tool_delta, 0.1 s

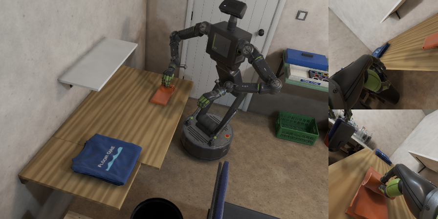R 116 1252 1769, -19 86 -48, -31 -51 -80, 1, tips 15 39 124, 22 54 127, 9 56 128, -13 48 122, -27 49 110. L 347 1188 1457, -40 90 -17, 83 44 35, 36, tips 15 -21 124, 21 -72 125, 4 -72 125, -12 -73 122, -28 -75 109. Base. Camera 1327, 5 65 76, 100 -7 0

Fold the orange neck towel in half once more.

R500496502499500500499t506541475i496471485m496482490r500499500l500500500 L500500500500500500499t500500500i500500500m500500500l500500500 B500500500
